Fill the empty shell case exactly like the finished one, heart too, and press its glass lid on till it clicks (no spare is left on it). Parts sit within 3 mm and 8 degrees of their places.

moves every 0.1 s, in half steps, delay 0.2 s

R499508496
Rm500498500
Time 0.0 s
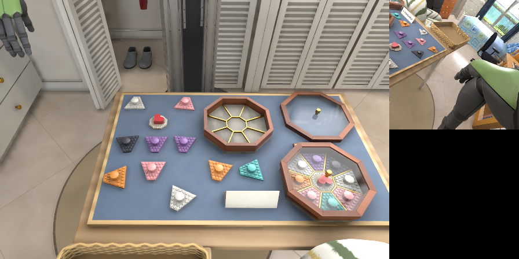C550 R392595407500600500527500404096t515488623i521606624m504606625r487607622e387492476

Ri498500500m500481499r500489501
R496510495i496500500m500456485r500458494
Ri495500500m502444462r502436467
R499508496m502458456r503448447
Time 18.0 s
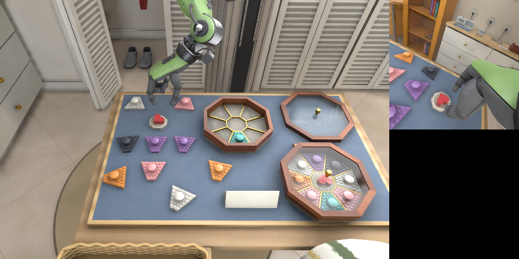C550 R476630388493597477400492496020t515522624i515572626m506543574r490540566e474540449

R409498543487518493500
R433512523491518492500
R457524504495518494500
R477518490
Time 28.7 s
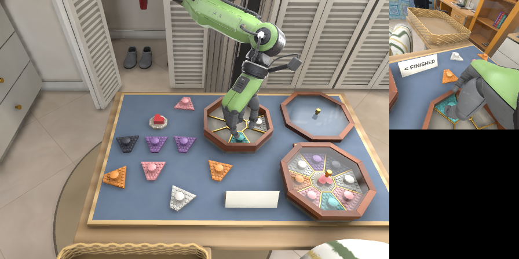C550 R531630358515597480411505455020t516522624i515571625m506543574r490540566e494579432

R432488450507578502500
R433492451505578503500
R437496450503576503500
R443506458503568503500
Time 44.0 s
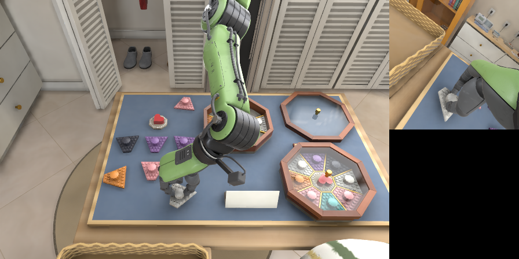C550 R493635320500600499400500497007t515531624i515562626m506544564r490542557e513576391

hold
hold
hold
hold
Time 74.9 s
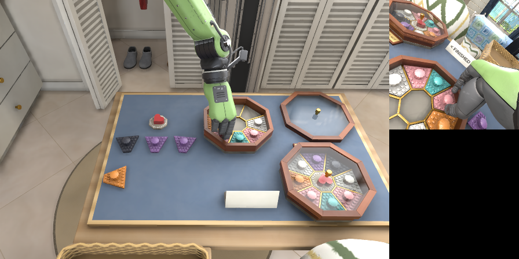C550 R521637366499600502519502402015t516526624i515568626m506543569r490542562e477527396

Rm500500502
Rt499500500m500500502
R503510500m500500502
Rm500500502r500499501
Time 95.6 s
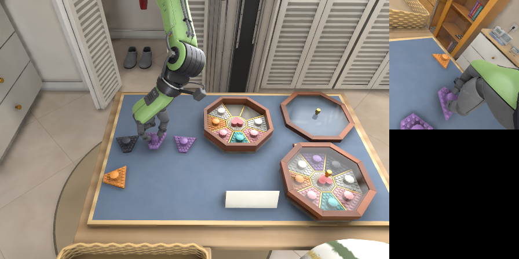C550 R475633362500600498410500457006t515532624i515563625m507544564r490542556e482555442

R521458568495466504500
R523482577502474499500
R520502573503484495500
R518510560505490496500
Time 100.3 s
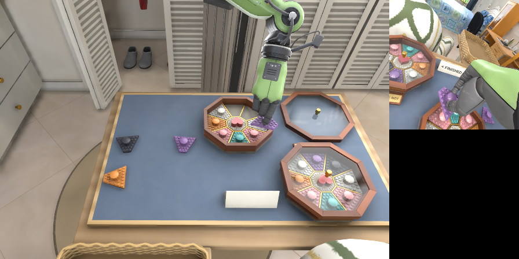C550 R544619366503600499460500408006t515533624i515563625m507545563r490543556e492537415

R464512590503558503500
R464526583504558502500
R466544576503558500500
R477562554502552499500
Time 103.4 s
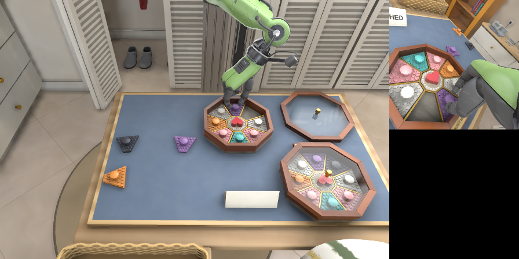C550 R531634392503600501410503456014t515527624i515569625m507544564r490543557e496551435

R395498461492474506500t500498500m499500506r500499505
R391504457494478505500m499501504r500499505
R389504458494482502500m500500502r500499504
R389504458494486499500m500501502
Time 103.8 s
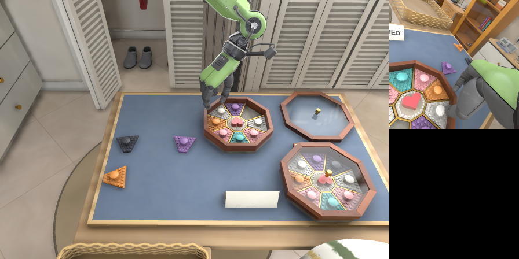C550 R511631384499600496419497441019t515523624i515571625m506543572r490541564e485535427

R389504458496490498500
R389504458497494497500
R388504456498498494500
R390504455498500491500
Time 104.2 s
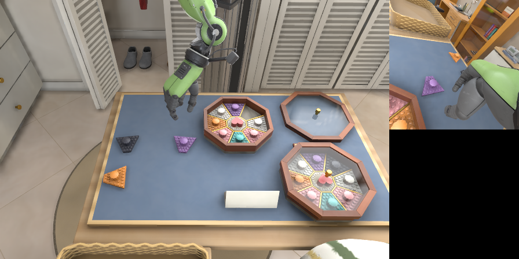C550 R488631374501600494424496435019t515523624i515571625m506544574r490541566e481522419

R394504457498500488500
R399504458500498487500
R410508462500496487500
R425516468497498490500
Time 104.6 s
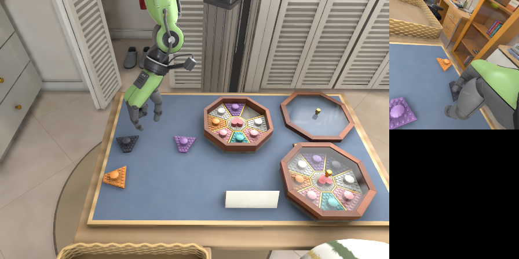C550 R466631366509599493424502435020t515523624i515571625m506544574r490541566e481519417

R454528478494502492500
R480536491493506495500
R495528497
hold
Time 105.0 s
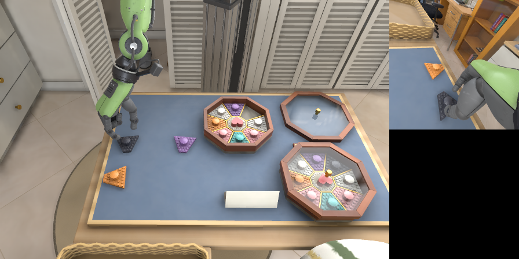C550 R456635362515598490424505435020t515523624i515571625m506544574r490541566e484528420

hold
hold
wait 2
R496502495
R496500495
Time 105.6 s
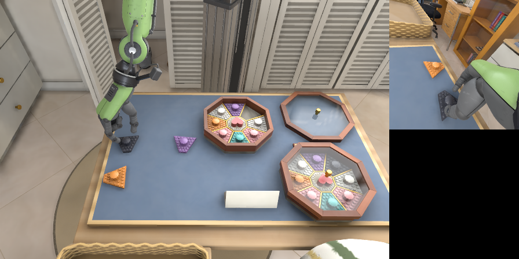C550 R456637362515598490424505436020t515523624i515571625m506544574r490541566e485530420

hold
hold
R497506497i500501500
R496518498499498498500t500505500i500496500
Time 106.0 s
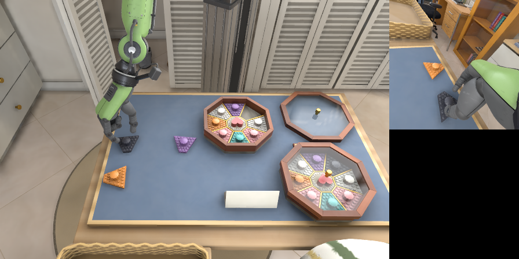C550 R455636361515598490424505435020t515523624i515571625m506544574r490541566e485529420

R496530498i500496500
R497532497
R499524496t500504500i500496500
R497514497t500504500i500496500
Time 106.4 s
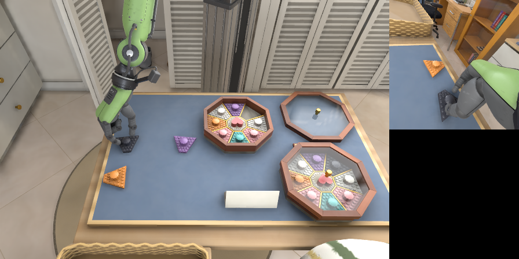C550 R455640361516598489424505435014t515527624i515568625m506544574r490541566e488535421

R499508498500500500500
Rt500504500i500496500
Rt500504500i500496500
Rt500499500i499500500
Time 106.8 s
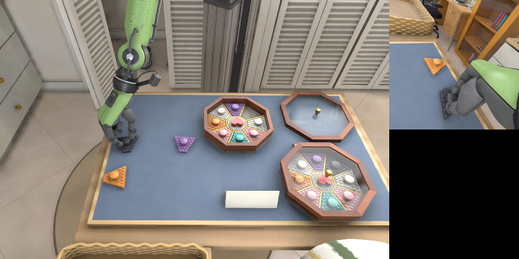C550 R455641361516598489424505435008t515531624i515565625m506544574r490541566e489537421

Rt500504499i500496499m500500499
Rt501508497i501492497m500500497r500500497
R497494497t501511497i502489497e494482499
R499478498m500500497r500500497e494464499
R497460500t501511497m500500497r500500497e492446499
R497454500m500500497e489438499
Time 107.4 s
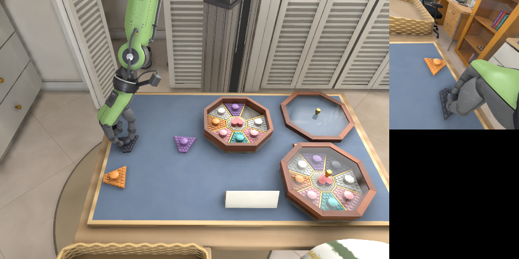C550 R455640361516598489424505435006t515532624i516563625m506544571r490541563e489535421

R499454498i501490497m500500497r500500497e488438497
R499464498m500500497r500500497e496450498
R497478497e504470499
Rm500500497r500501497e502486499
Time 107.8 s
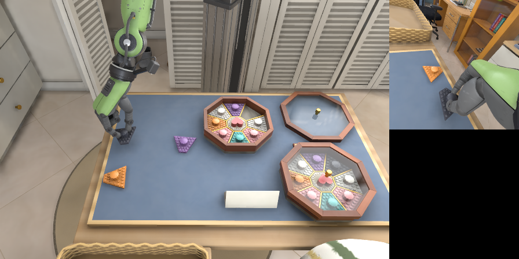C550 R455630361516598489424505435006t515532624i516563625m506544568r490541560e488525421

R499504498
Rm500500497
R497504497m500501498r500501499
hold
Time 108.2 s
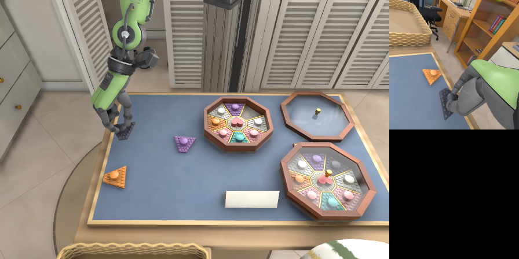C550 R455628361516598489424505435006t515532624i515563625m506544565r490542557e489524421

R514504502502496499500
R540504509505492496500
R571502518507492497500
R597502528507496497500
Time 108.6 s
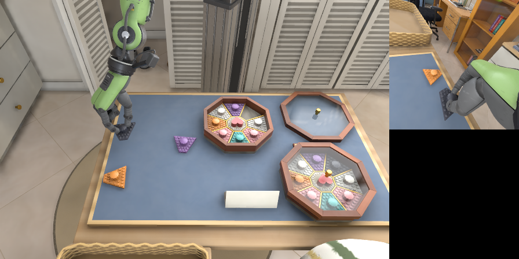C550 R457628362517598490426506433007t515532624i515563625m506545563r490542556e488522421

R612502534503506497500
R617504537500516500500
R614504537494526502500
R611504539491536505500
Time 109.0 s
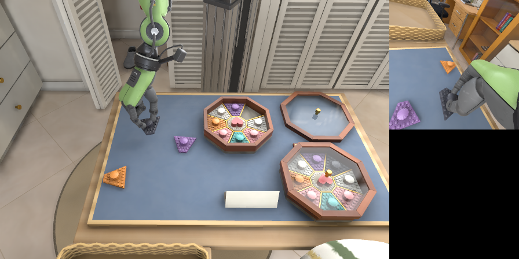C550 R477628368518598493425509434007t515532624i515563625m506545563r490542556e484516422

R610506538491542505500
R608508539491546505500
R610508538493550503500
R612508538494552502500
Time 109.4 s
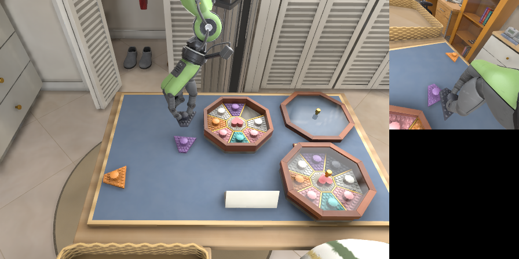C550 R500628374512598483411503456007t515532624i515563625m506545563r490542556e488525427

R618508539498552501500
R621506539500550500500
R616512535503546497500
R606522533505540496500
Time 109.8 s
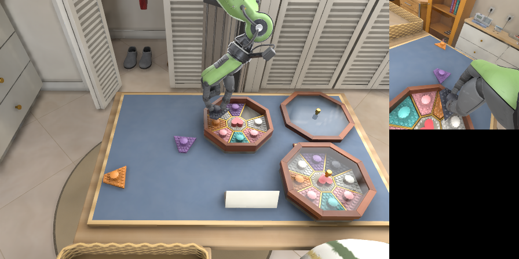C550 R523628381503597477400501491007t515532624i515563625m506545563r490542556e503542433

R580538526503532495500
R542550517502522496500
R515546509503512497500
R504526505502504499500
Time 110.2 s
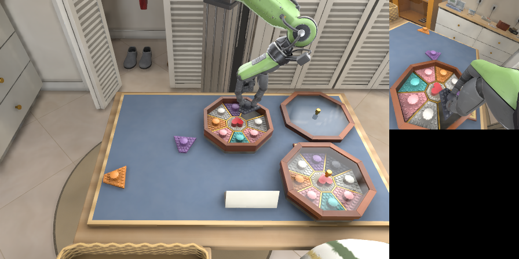C550 R542632387500598479402504518007t515532624i515563625m506545563r490542556e520552435

R503512503
hold
hold
hold
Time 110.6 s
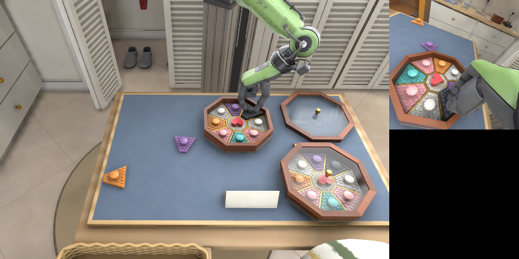C550 R542637388500598480402505521007t515532624i515563625m506545563r490542556e522553435

hold
R503504503
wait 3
R504506502501502502500
R506508501501506504500
R506512501
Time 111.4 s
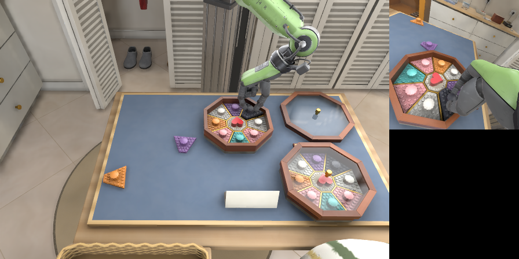C550 R543636388500598480402505521007t515532624i515563625m506545563r490542556e522553435

R504514502500502500500
R501516502
R501514502
R501510502500500500500
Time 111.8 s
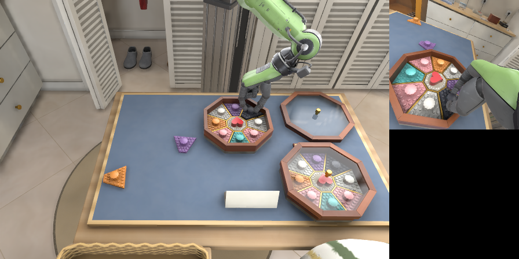C550 R543638388499598481403503524007t515532624i515563625m506545563r490542556e524554434

Rt500510497r500501500
hold
hold
hold
Rt500508498i501492498
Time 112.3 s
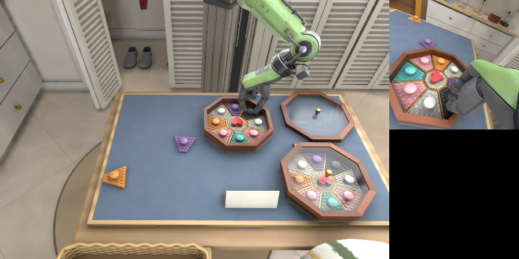C550 R543639388499598481403504524007t515532624i515564625m506545563r490543556e524554434

Rt500503499i500497499
R503504500t500499500i500501500
R504500502500498500500t500498500i500502500
R508478501503490500500t500497500i500503500
R516458500506478498500t500496500i500504500
R532462498512458490500t500493500i500505500m500498503r500498504
R547482498517440483500t500494500m500500506r500499505
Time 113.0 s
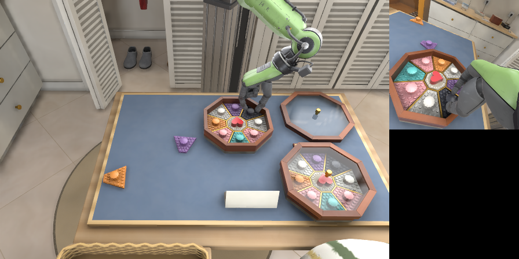C550 R545634388501599483402504517012t515529624i515567625m506545563r490543556e521553435

R554496497519430479500m500500506r500499505
R552502497516426482500t500498500i500501500m500500506r500499505
R546504497513426484500m500499505r500499505
R542506497511424488500m500499504r500499504
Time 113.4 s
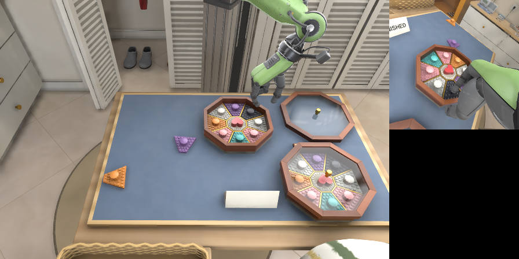C550 R555631388517598500405517472019t515523624i515571625m506544569r490542562e517551436

R542504497508424488500m500500502
R541504500505424491500m500500502
R542504502501424492500
R544506501499422493500
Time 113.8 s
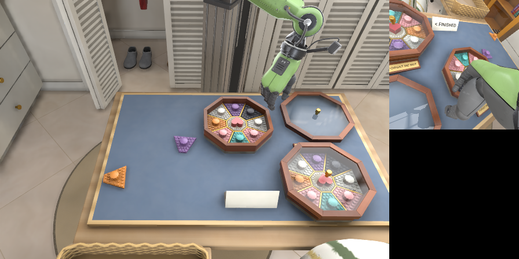C550 R563631388520596517434526429019t515523624i515571625m506543573r490541566e514550437

R542506502496424495500
R544504503492424496500
R544502503489424496500
R547504504485426497500
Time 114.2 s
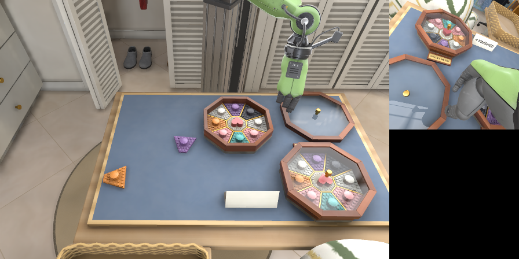C550 R572631388512596524482526405019t515523624i515571625m506543574r490541566e513549437

R549504504483428498500
R553504506479430499500
R559502507476434499500
R559504507476442499500
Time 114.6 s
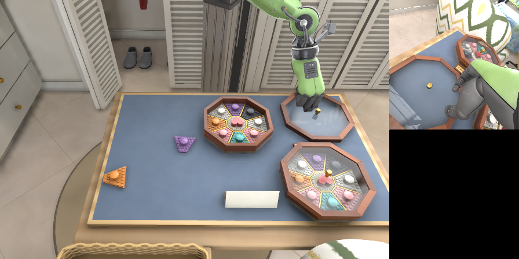C550 R582631388502599516533515407019t515523624i515571625m506543574r490541566e515551440

R553512506483458501500
R542522505490474503500
R524518501496488501500
R508510501
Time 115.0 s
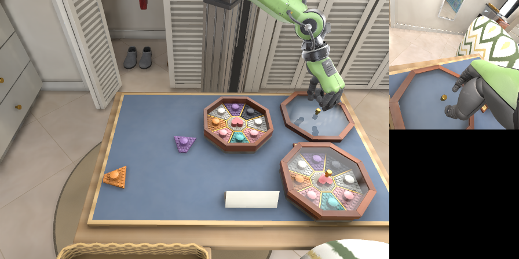C550 R592633388498600504561504421019t515523624i515571625m506543574r490541566e522554442

hold
hold
R498502501
hold
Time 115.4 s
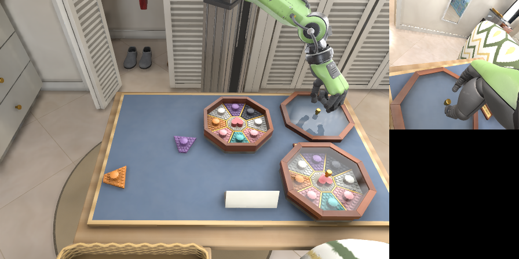C550 R594634388499600503562503422019t515523624i515571625m506543574r490541566e523555442

R498512501t501504500i500496500
R497526500
R497534500t500504500i500496500
R497528500499498498500t500503500i500496500
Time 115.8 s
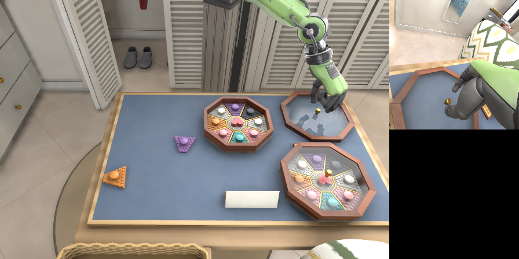C550 R593636388499600503562504422015t515526624i515569625m506543574r490541566e524555442

R500518500t500503500i500496500
R500508500500500500500t500503500i500496500
Rt500503500i500495500
Rt500503500i500495500
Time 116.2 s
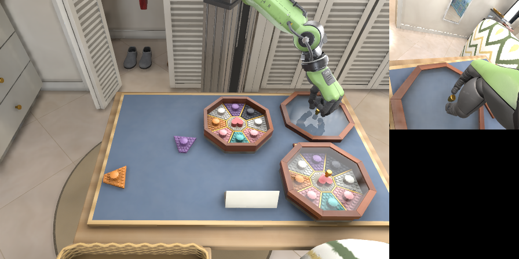C550 R593640388499600503563503422010t515529624i515564625m506543574r490541566e525556442

Rt500503500i501495500
Rt500503500i501495500
Rt500504500i501495500
Ri499500500
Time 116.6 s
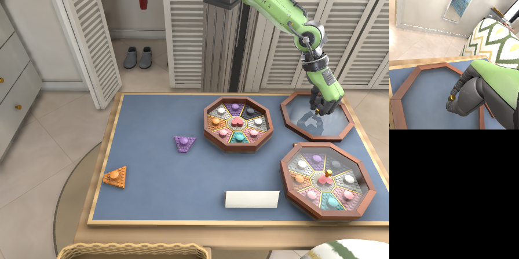C550 R593639388499600503563503422004t515532624i516559626m506543574r490541566e525556442

Ri500496499
Rt500508497i501490496m500500498r500500498
Rt501514495i503483494m500500497r500500497
Rt501516494i503483493m500500497
Rm500500497r500500497
Ri503484494m500500497r500500497
Rt502516495m500500497
